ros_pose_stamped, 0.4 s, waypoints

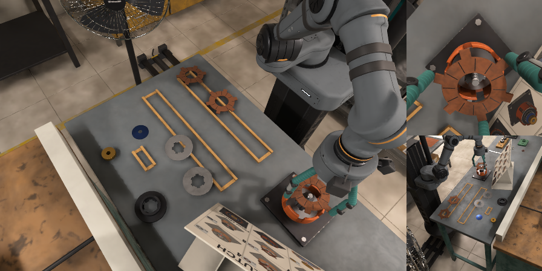R 420 335 119, 3 3 -100, 2 100 3, 110. Base. Camera 787 338 752, -34 -39 -85, -79 62 3
pose: {position: {x: 0.4204, y: 0.3350, z: 0.1192}, orientation: {x: 0.008, y: 1.000, z: 0.015, w: 0.013}}
gripper: {position: 0.1102}
base: {forward: 0.0000, left: 0.0000, turn_left: 0.000}

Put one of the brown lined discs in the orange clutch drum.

pose: {position: {x: 0.4201, y: 0.3382, z: 0.1158}, orientation: {x: 0.006, y: 1.000, z: 0.000, w: 0.003}}
gripper: {position: 0.1006}
base: {forward: 0.0000, left: -0.0001, turn_left: 0.000}
